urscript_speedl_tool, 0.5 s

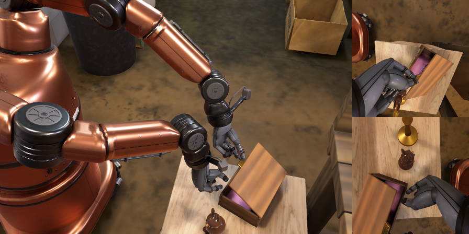R 119 744 458, 77 60 22, -51 78 -37, 6, tips 13 26 105, 13 53 105, 5 38 61, -8 34 55. L 172 704 513, 61 47 -64, 38 -88 -28, 0, tips 13 -33 104, 14 -45 105, 5 -38 53, -9 -35 47. Camera 1394, 0 73 68, 100 0 0

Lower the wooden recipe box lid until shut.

speedl(in_tool([-0.032, -0.035, -0.089, 0.00, 0.01, 0.00]), a=5) # right
rq_move(238) # right
set_thumb([0.000, 0.000, 0.000]) # right
set_index([0.000, 0.000, 0.000]) # right
set_middle([0.000, 0.000, 0.002]) # right
set_ring([0.000, 0.000, 0.000]) # right
speedl(in_tool([0.000, 0.000, 0.000, 0.00, 0.00, 0.00]), a=5) # left
rq_move(255) # left
set_thumb([0.000, 0.000, 0.000]) # left
set_index([0.000, 0.000, 0.000]) # left
set_middle([0.000, 0.000, 0.000]) # left
set_ring([0.000, 0.000, 0.000]) # left
